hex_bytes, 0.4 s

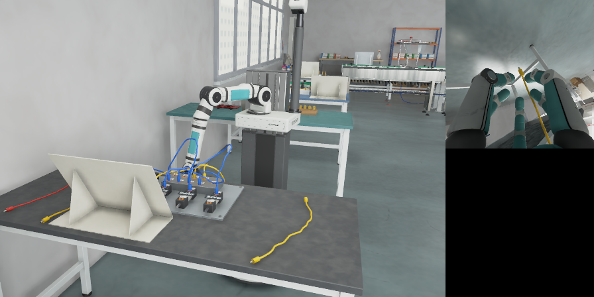R -39 877 1805, 51 76 -40, 61 -65 -46, 40, tips 0 -28 147, 27 -9 147, 17 23 147, -17 23 147, -27 -9 146. Base. Camera 1499, 0 29 96, 100 -1 0

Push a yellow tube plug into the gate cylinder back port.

7708E0B6B7AF7F47FFBE6800800800800800800800800800800800800800800800800800800
